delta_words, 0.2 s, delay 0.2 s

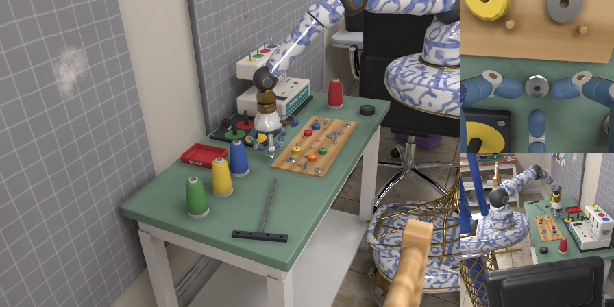R 59 712 1235, 0 100 0, -83 0 -56, 31, tips 0 -24 133, 20 12 132, -20 12 132. Base. Camera 1470, -5 50 87, 100 10 0

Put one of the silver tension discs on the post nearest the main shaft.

R down 19 open 1t500500500i500500500m500500500
